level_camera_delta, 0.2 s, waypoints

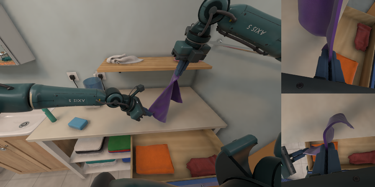R 164 161 381, -11 96 27, 98 6 20, 3. L 43 354 325, 69 68 25, 30 4 -95, 3. Base. Head -19 36. Camera 1417, 0 58 81, 100 0 0

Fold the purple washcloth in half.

R517506506497490504499 L490479484500495510498
